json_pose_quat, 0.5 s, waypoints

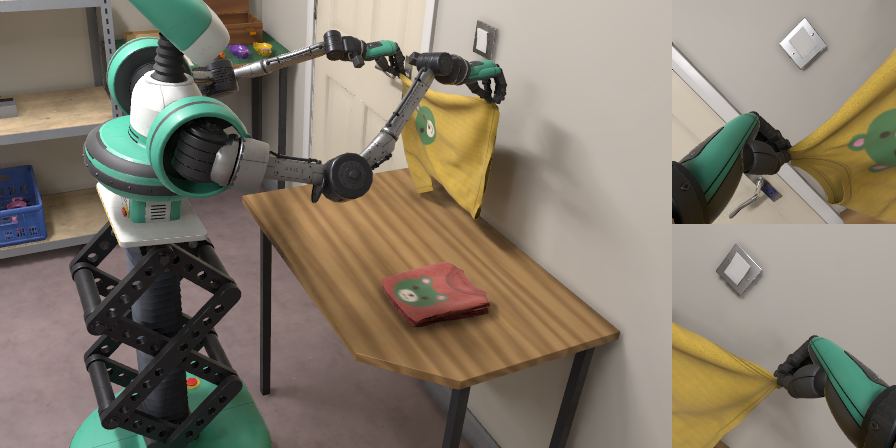R 760 -159 1184, 53 -1 -84, 83 19 52, 0, tips 13 46 123, 22 51 126, 2 52 127, -12 47 122, -28 49 109. L 750 238 1110, 61 1 -79, -79 10 -61, 0, tips 14 -46 123, 22 -52 126, 3 -45 123, -13 -47 122, -28 -49 110. Base. Camera -309 -1483 1799, 39 76 -51, 90 -43 5
{"right": {"position": [0.760, -0.159, 1.184], "rotation": [0.216, 0.613, 0.739, 0.176], "gripper": 0.000, "thumb": [0.013, 0.046, 0.123], "index": [0.022, 0.051, 0.126], "middle": [0.002, 0.052, 0.127], "ring": [-0.012, 0.047, 0.122], "little": [-0.028, 0.049, 0.109]}, "left": {"position": [0.750, 0.238, 1.110], "rotation": [0.242, -0.636, 0.700, -0.217], "gripper": 0.000, "thumb": [0.014, -0.046, 0.123], "index": [0.022, -0.052, 0.126], "middle": [0.003, -0.045, 0.123], "ring": [-0.013, -0.047, 0.122], "little": [-0.028, -0.049, 0.110]}, "base": [0.000, 0.000, 0.000]}

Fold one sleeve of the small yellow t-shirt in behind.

{"right": {"position": [0.732, -0.160, 1.153], "rotation": [0.208, 0.616, 0.741, 0.170], "thumb": [0.022, 0.085, 0.097], "index": [0.018, 0.025, 0.112], "middle": [0.005, 0.038, 0.118], "little": [-0.028, 0.050, 0.109]}, "left": {"position": [0.718, 0.238, 1.079], "rotation": [0.241, -0.637, 0.700, -0.216], "thumb": [0.021, -0.085, 0.097], "index": [0.018, -0.024, 0.112], "middle": [0.005, -0.036, 0.119]}}
